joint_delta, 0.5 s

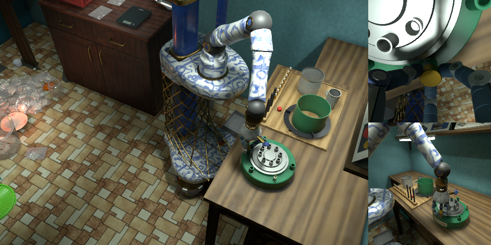R joints -2 40 -28 109 30 38 78, 477 -155 98, 0 1 -100, -55 -84 -1, 21, tips 0 -18 146, 17 12 146, -14 10 146. Torso joints 588. Base. Camera 1014 -939 1340, -51 40 -76, 62 78 0

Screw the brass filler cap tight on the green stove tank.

R447516436502560520721502t500498500i501501500m499500500 B500500500
